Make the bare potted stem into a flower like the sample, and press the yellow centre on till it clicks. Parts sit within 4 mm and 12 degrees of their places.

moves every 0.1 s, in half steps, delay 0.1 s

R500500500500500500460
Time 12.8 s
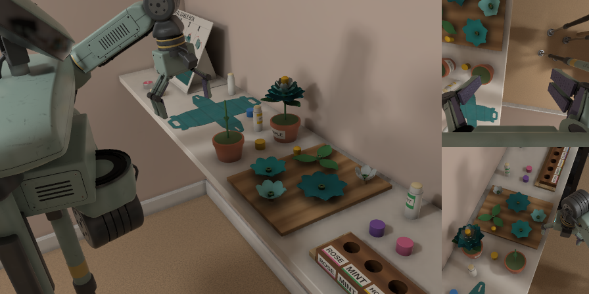C530 R470596474508600499418505443120e388583476

R508502502500500500460
R518508504500500500460
R542516507500496500460
R565524512500492502460e553496528
R587530514500488502460e576500538
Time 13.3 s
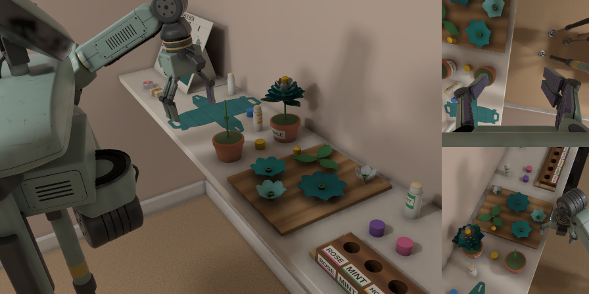C530 R475598475507600499419505441096e391582477

R599534517500486502460e586500538
R603534517502486502460e591498533
R608534519502486502460e598500529
R607534518502484500463
R608534519500484500500
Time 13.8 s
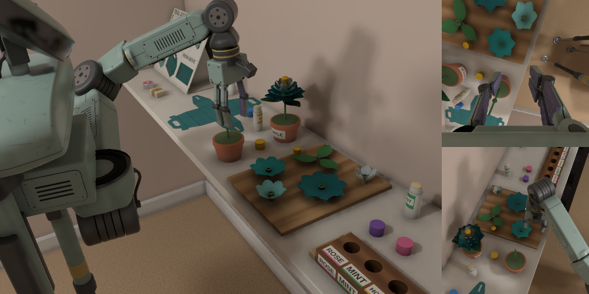C530 R501606479504600499427502432050e414582486

R608534519502484502500
R607534518502484502500
R605536518502484500500
R607540518500484500500
R605544518500484500500
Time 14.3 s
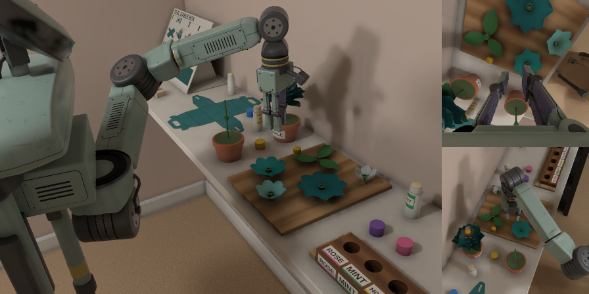C530 R529615484502600499437501422027e439581488

R603548517502484500500
R595554516502486500500
R577558514502488500500
R553552509500492500500
R529542506500496498500
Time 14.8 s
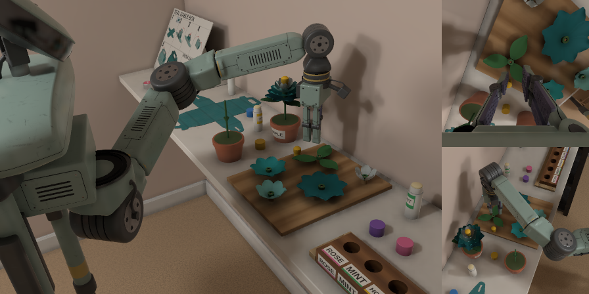C530 R552629488499600500447499415027e463586485

R512526502
R502514502
R500506500
hold
hold
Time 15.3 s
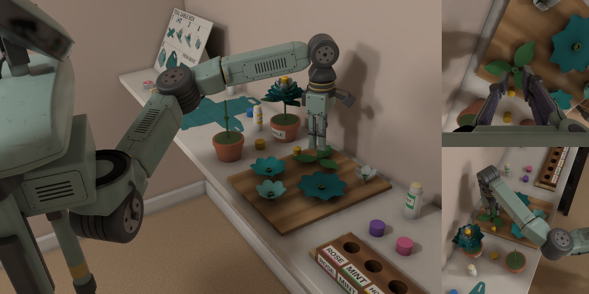C530 R554634488500600500448500415027e465590485

R500500502
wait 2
R500502500
R500512500
R502524502
R502534502
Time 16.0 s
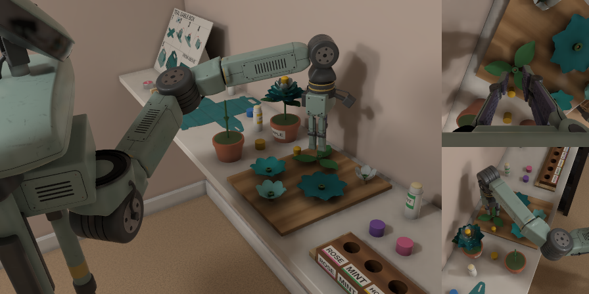C530 R554635488500600500448500415027e465590485

R500538502
R500530500
R500518502500500500484
R500508500
hold
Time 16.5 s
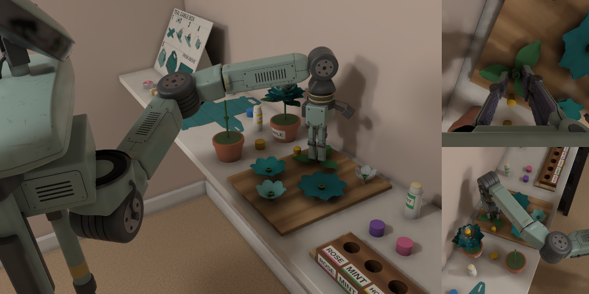C530 R555642489500600500448500415026e465594487

R500502500
hold
hold
R500500500500500500496
R500500500500500500505
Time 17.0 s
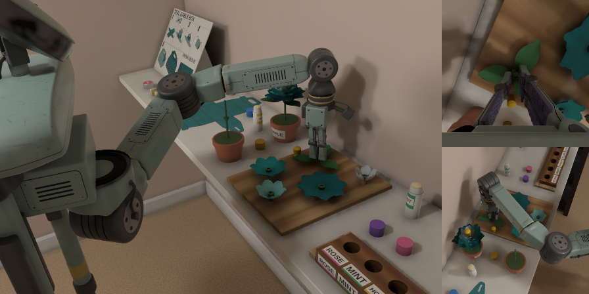C530 R554643489500600500448500415014e465594487

hold
hold
R500496500e500494500
R500482500e500480500
R500466500e500464500
R500456500e502458500
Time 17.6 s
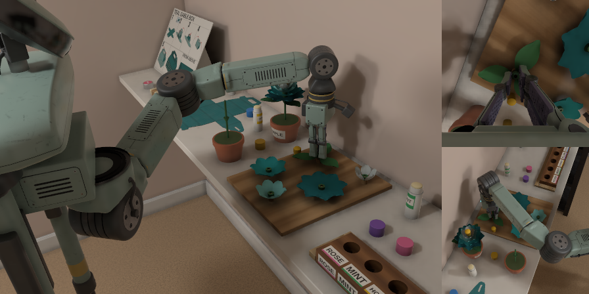C530 R554640489500600500448500415014e465592487

R500458500e502458500
R500470500e500468500
hold
hold
R496488501
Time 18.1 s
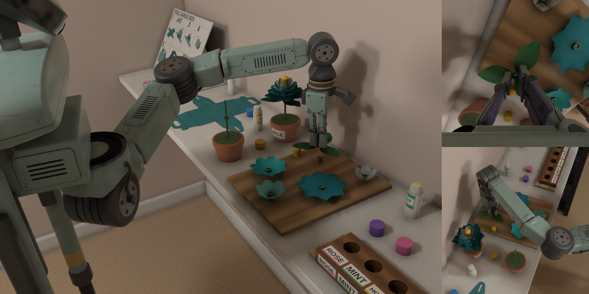C530 R554633489500600500448500415014e465584487

R489472504
R469452512
R449440518
R430434524
R421432528
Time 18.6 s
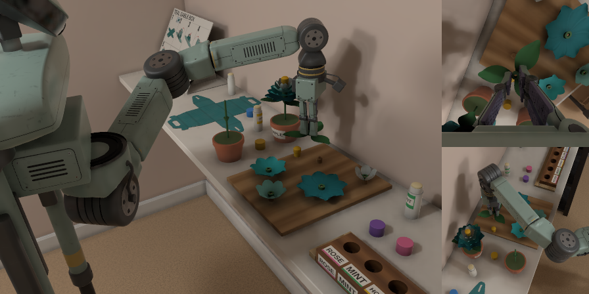C530 R547623491501600500448500415014e459580487

R412432531
R412436531
R410442530
R405444533
R405448533e429492499
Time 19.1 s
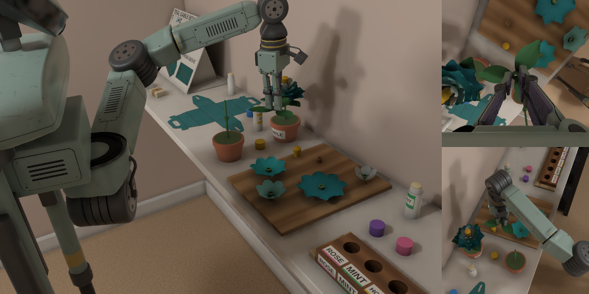C530 R524606499501600500448501415014e440572488

R403452533e434510505
R401460534e434514503
R403472535
R420492530e437500491
R438510522e445498489
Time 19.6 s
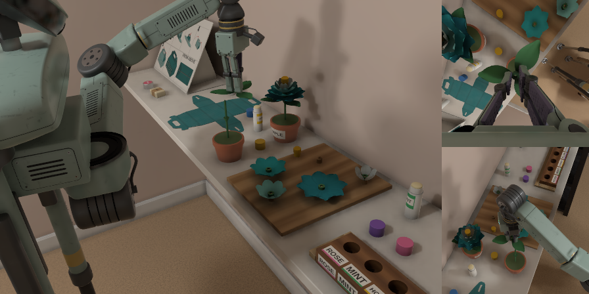C530 R499596508501600500448500415014e421573488

R465524513
R485528505
R498522502
R500512500
R500504500
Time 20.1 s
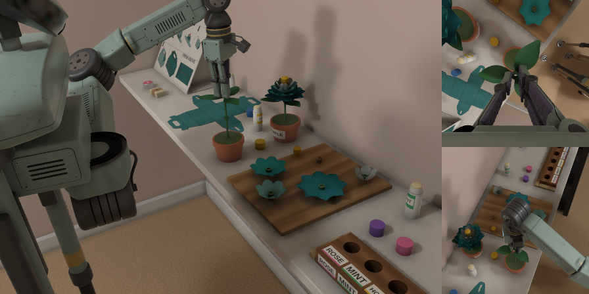C530 R493601510500600500448500415014e412574487

hold
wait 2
R500502500
R500506502
R500512502
R498516500
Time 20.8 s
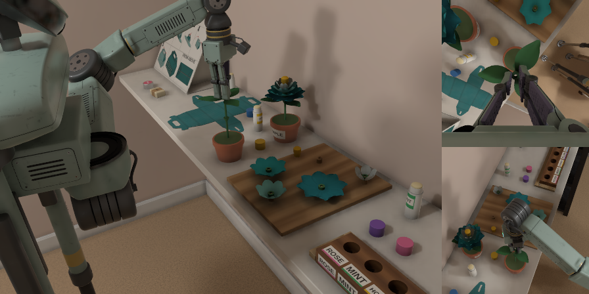C530 R492602510500600500448500415014e412575487

R498524498
R500532500
R502536500
R500536500
R500536500
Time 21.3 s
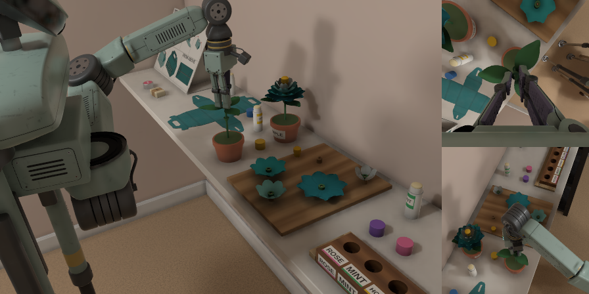C530 R492610510500600500448500415014e410578488

R500534500e490502498
R500524500e491486492
R498512500500498500511e492480490
hold
hold
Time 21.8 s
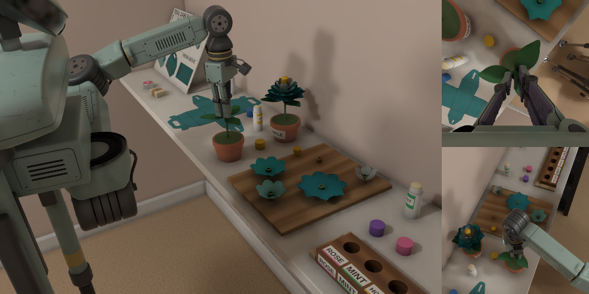C530 R492616510500600500449500414014e408578487

hold
hold
hold
hold
hold
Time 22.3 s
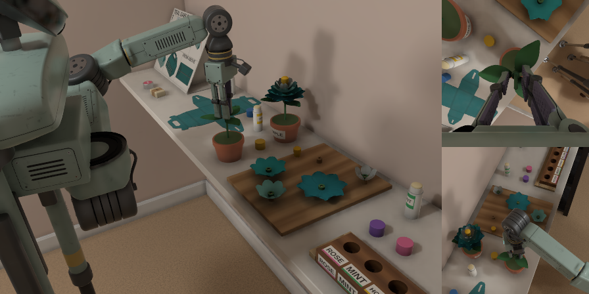C530 R492616510500600500449500414025e408578487

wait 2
R500488500
R502476498500500500540
R513466486500498498540
R528466473501492496540
R549476451499482494540
R567492434498472489540e533500509
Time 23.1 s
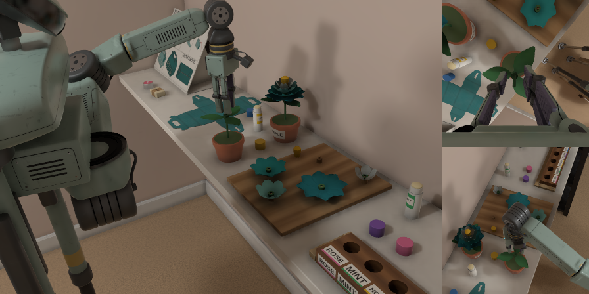C530 R495610507502600500451501413037e410575487

R578506422499468487540e539514516
R578516420499466487540e538510512
R581524417499466485540
R580528419497466485540
R578532422497466485540e552520515
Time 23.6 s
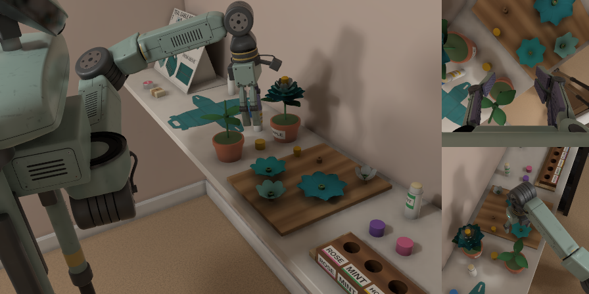C530 R514612488512599501477504403081e420575489

R578536422497466485500e558524516
R577542424497466485500e558510508
R575544424499466485500e561500501
R573548425499466485500e570524506
R570554431497466485500e575528503
